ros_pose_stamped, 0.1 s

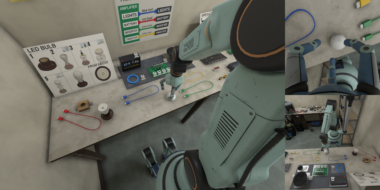R 336 -118 67, 0 1 -100, -84 -55 0, 69, tips 0 -43 147, 37 21 147, -37 21 147. Base. Head -23 56. Camera 49 182 587, 52 -22 -83, -39 -92 0
pose: {position: {x: 0.3364, y: -0.1184, z: 0.0675}, orientation: {x: -0.879, y: 0.477, z: 0.004, w: 0.003}}
gripper: {position: 0.0692}
thumb: {thumb_x: 0.0000, thumb_y: -0.0429, thumb_z: 0.1467}
index: {index_x: 0.0367, index_y: 0.0210, index_z: 0.1466}
middle: {middle_x: -0.0369, middle_y: 0.0213, middle_z: 0.1469}
base: {forward: 0.0000, left: 0.0000, turn_left: 0.000}
head: {pan: -0.401, tilt: 0.971}

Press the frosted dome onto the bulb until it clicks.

pose: {position: {x: 0.3369, y: -0.1184, z: 0.0676}, orientation: {x: -0.879, y: 0.476, z: 0.002, w: 0.001}}
gripper: {position: 0.0696}
thumb: {thumb_x: 0.0000, thumb_y: -0.0431, thumb_z: 0.1468}
index: {index_x: 0.0370, index_y: 0.0211, index_z: 0.1466}
middle: {middle_x: -0.0371, middle_y: 0.0215, middle_z: 0.1470}
head: {pan: -0.400, tilt: 0.971}
